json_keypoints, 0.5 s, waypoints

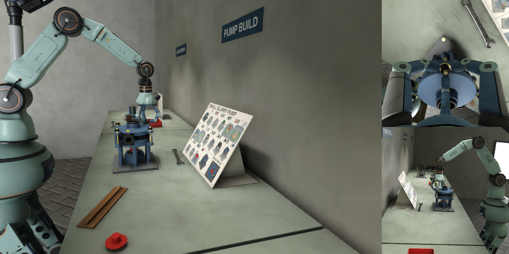R 519 38 1025, 1 1 -100, 23 -97 -1, 26, tips 0 -21 132, 18 10 132, -18 11 132. Base. Camera 412 -1109 1258, 27 94 -22, 96 -27 1
{"arm": {"points": [517.9, 37.4, 1145.1, 513.3, 60.4, 1025.2, 523.9, 16.0, 1024.9], "thumb": [0.0, -20.8, 132.2], "index": [18.0, 10.0, 132.1], "middle": [-17.9, 10.8, 132.1]}, "base": [0.0, 0.0, 0.000]}

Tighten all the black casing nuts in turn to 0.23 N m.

{"arm": {"points": [517.5, 36.9, 1155.0, 512.7, 61.1, 1035.1, 523.8, 14.4, 1034.9], "thumb": [0.0, -22.3, 132.2], "index": [19.0, 11.0, 132.1], "middle": [-18.9, 10.8, 132.1]}, "base": [0.0, 0.2, 0.000]}
